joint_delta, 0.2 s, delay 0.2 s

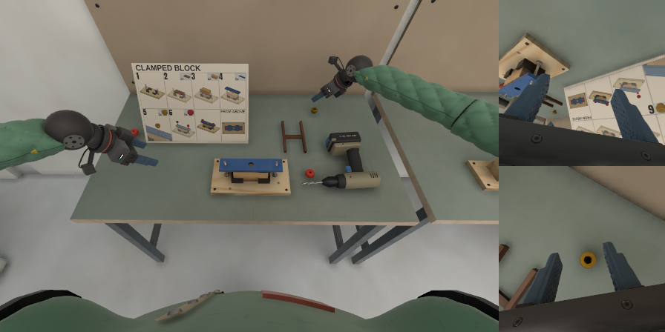R joints 62 46 -74 80 -98 50 -18, 952 -295 876, 38 39 -84, 71 -70 0, 51. L joints 52 81 -73 134 -110 45 2, 568 308 965, 34 -44 -83, 79 61 0, 75. Torso joints 764. Base. Head 0 54. Camera 135 1 1512, 58 0 -82, 0 -100 0

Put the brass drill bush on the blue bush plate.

R496498500497497494499500 B500500500 E500500
